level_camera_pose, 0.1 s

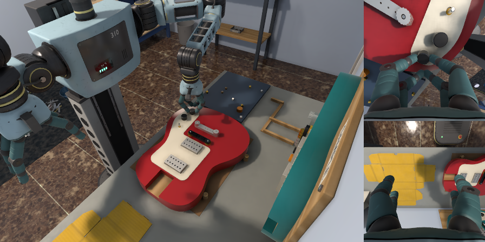R -305 363 297, 0 100 0, 60 0 80, 112, tips 19 -66 131, 19 66 131, -19 66 131, -19 -66 131. L -3 617 696, 0 100 0, -99 0 17, 18, tips 18 15 130, 19 -19 130, -19 -6 130, -19 5 130. Base. Camera 684, -5 71 71, 100 7 0
R424591324500600500560500580112t500500500i500500500m500500500r500500500 L499654424500600500401500517018t500500500i500500500m500500500r500500500 B500500500

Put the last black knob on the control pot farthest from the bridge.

L499655424500600500401500517003t500489496i500520492m500517491r500483491
